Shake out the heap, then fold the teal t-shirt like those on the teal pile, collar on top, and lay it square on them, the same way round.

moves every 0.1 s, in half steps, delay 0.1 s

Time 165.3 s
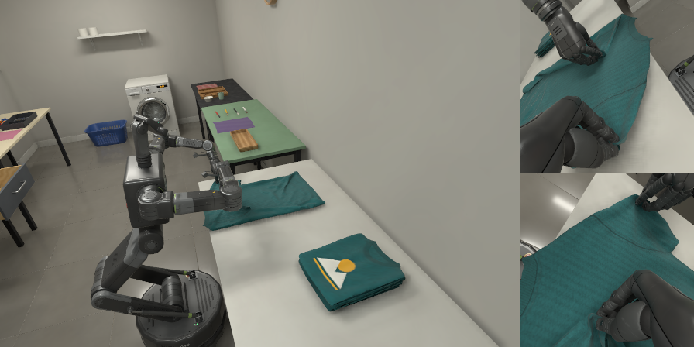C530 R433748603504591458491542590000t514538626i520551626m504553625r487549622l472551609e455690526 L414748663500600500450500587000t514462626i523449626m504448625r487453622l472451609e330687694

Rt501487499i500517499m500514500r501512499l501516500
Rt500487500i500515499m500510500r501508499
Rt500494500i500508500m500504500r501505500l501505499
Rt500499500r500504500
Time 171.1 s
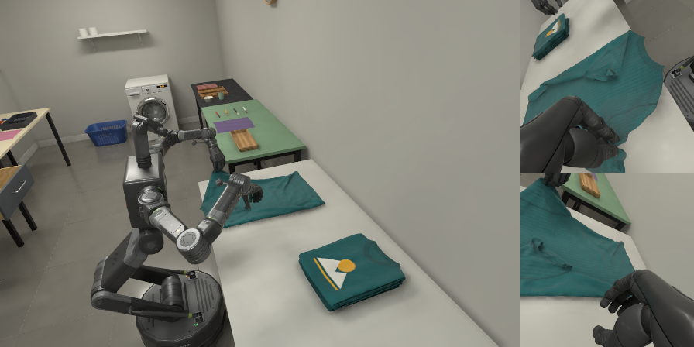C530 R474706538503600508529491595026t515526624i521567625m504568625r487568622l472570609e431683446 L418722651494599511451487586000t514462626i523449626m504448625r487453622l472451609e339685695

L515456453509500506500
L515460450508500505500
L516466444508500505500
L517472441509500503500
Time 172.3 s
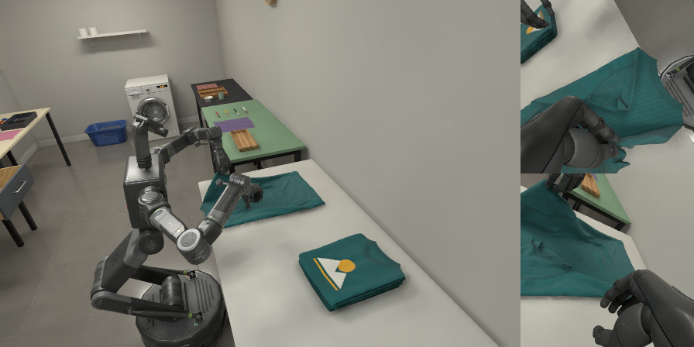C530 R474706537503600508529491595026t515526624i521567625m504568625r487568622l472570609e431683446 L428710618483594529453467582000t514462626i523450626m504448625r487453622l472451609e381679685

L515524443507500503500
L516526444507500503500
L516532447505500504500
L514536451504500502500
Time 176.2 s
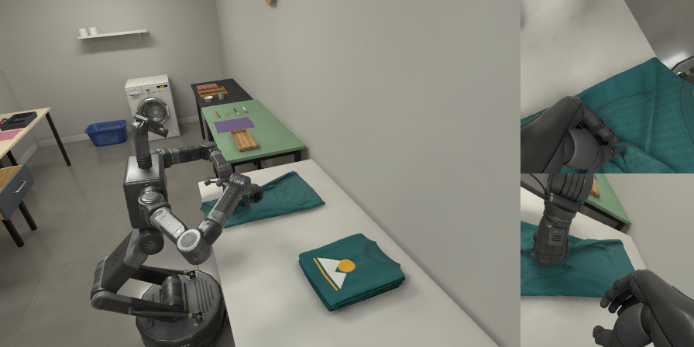C530 R474706537503600508529491595026t515526624i521567625m504568625r487568622l472570609e431683446 L439745584479591537455458579000t513463625i521449626m504446624r487448622l471447610e409693658

Lt502514500i500483498m500488501r501492499l501490499
Lt500508500i500490499m500494500r501494500l501494499
Li500495500
hold
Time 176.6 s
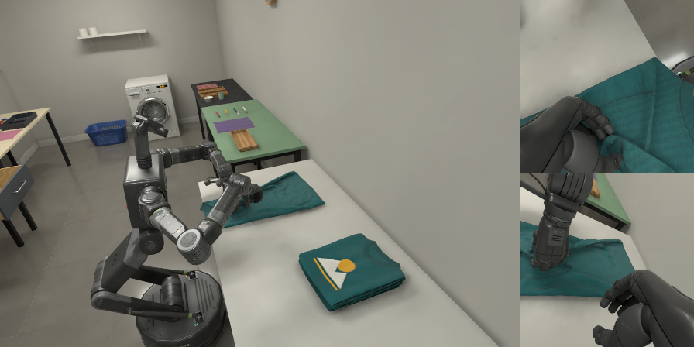C530 R474706537503600508529491595026t515526624i521567625m504568625r487568622l472570609e431683446 L439745584479591537455458579027t515474624i521432625m504432625r488435621l472432609e409693658

hold
Li500501500
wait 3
R498498501 L498492494
R500498500 L500486488
R503498498 L501474483
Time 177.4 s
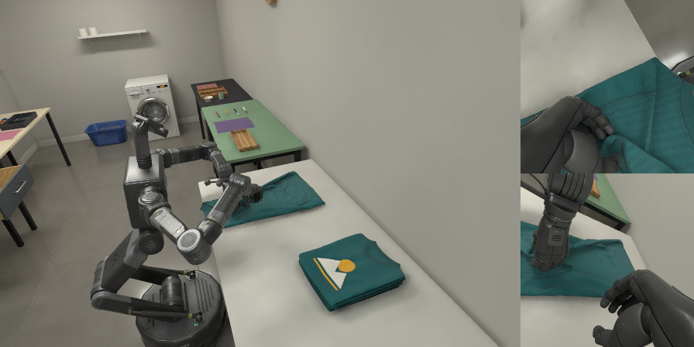C530 R474706537503600508529491595026t515526624i521567625m504568625r487568622l472570609e431683446 L439745583479591536455458579027t515474624i521433625m504432625r488433622l472430609e410693657

R506496498 L501464483
R509496499 L502458489
R511496502 L503454498499500498500
R515498505 L503440519492496495500
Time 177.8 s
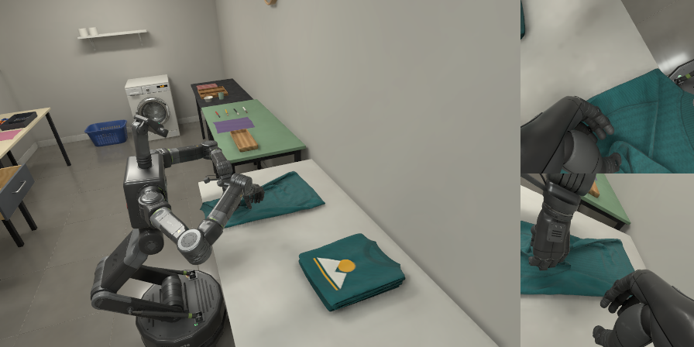C530 R476706537503600508529491595026t515526624i521567625m504568625r487568622l472570609e432683446 L440739580479591537455458579027t515474624i521433625m504432625r488433622l472430609e412690654

R522498508500500500500 L505426542487494491500
R524498508 L505424563484492489500
R523498509 L505430571485494491500
R523498509 L505438578487494491500e446480563
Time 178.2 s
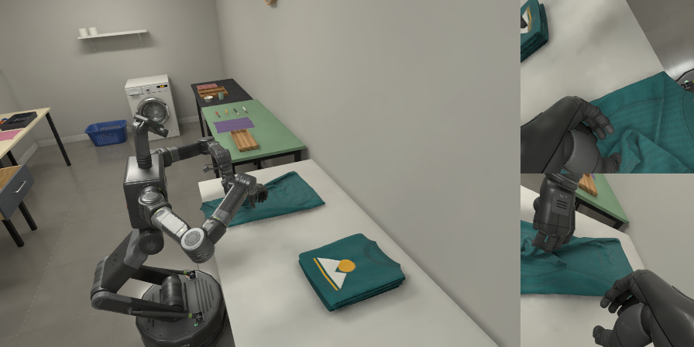C530 R480706538503600508529491595026t515526624i521567625m504568625r487568622l472570609e434684449 L442726587483594529450466580027t515474624i521433625m504432625r488433622l472430609e407686662

R523498509 L507444581488494493500e444482560
R525498510 L509452587487494491500
R526498512 L509462592487494491500
R530496514 L515476597488492489500
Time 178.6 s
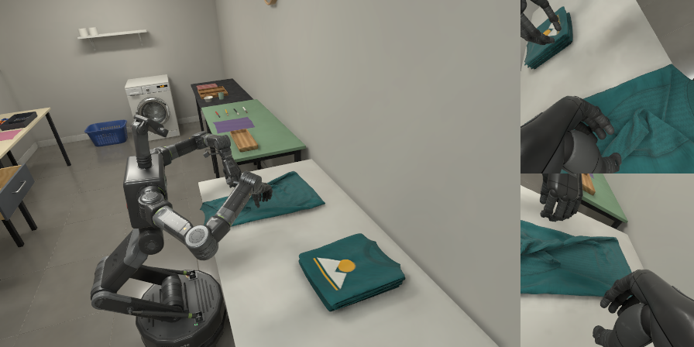C530 R486706539502600508529491595026t515526624i521567625m504568625r487568622l472570609e437684452 L444715602487597520445476580027t515474624i521433625m504432625r488433622l472430609e395683675

R531496516498500497500 L521488599491492489500
R534498516 L529496598494492487500
R531500516498500494500e517494522 L534498594496494486500
R530502514498500494500 L541498593497494488500
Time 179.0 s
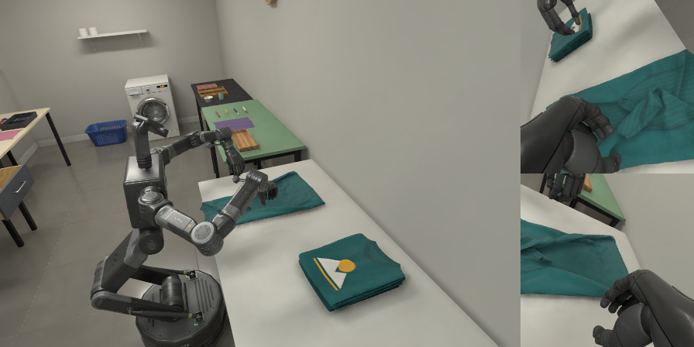C530 R492706542504600507529492595026t515526624i521567625m504568625r487568622l472570609e441685457 L448712621494599512440487579027t515474624i521433625m504432625r488433622l472430609e383685683

R529500515498500494500 L545500588497494488500
R530502517498500494500 L551502586497492488500
R530500517 L554502584497492488500
R529500515500502496500 L556502583497494488500e502504499
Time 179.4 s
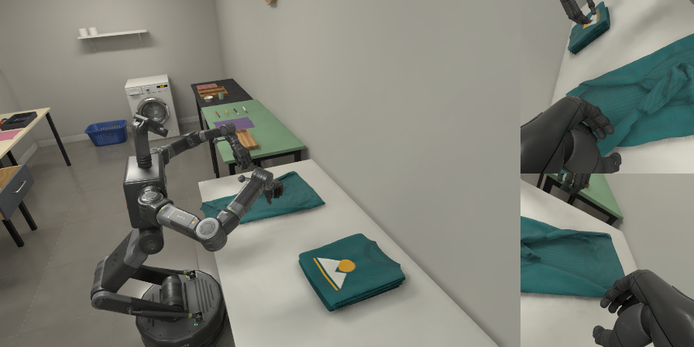C530 R499707545507600506529492595026t515526624i521567625m504568625r487568622l472570609e444684462 L458712639502600509435494576027t515474624i521433625m504432625r488433622l472430609e377687686

R529502515500502496500 L559502581497494488500e511500495
R526502514498500494500 L560504575498494489500e520500490
R524502515 L562506574498494489500
R524502515498500497500 L565506575498494489500
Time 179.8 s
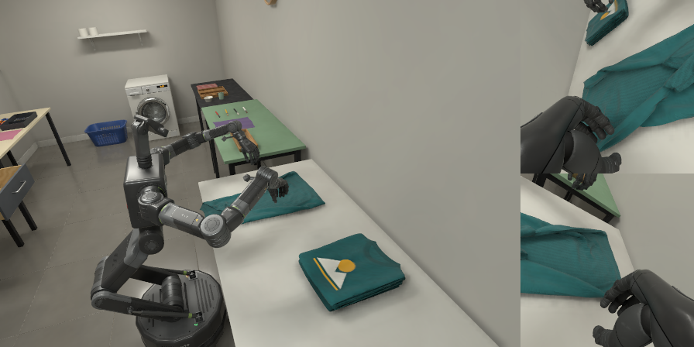C530 R505707549510599506529492595026t515526624i521567625m504568625r487568622l472570609e447684466 L470713656509599507432501573027t515474624i521433625m504432625r488433622l472430609e379688685

R524504515498500497500 L563508572498494489500
R520502513 L551506557499496491500
R514500507500500496500 L537504543498498494500
R505498504 L518500521500498496500
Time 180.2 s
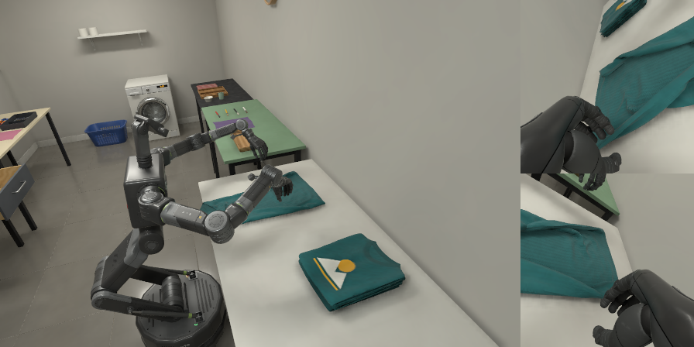C530 R511708552512599504529492596026t515526624i521567625m504568625r487568622l472570609e450684471 L483715670515599505429507570027t515474624i521433625m504432625r488433622l472430609e387688681

L504498507
hold
hold
hold
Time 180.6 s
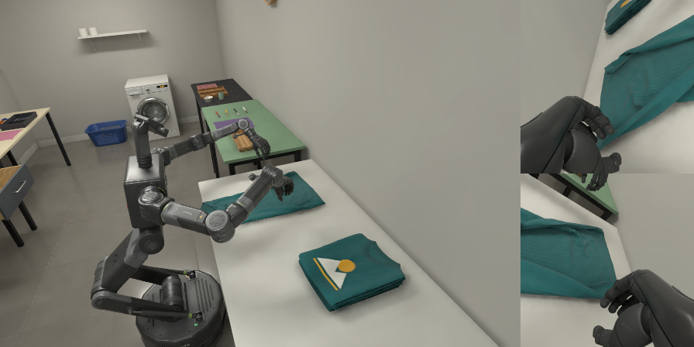C530 R511708552513599504529492595026t515526624i521567625m504568625r487568622l472570609e450684472 L486715673517598505429508570027t515474624i521433625m504432625r488433622l472430609e389688680

hold
L499498498
L500498496
hold
hold
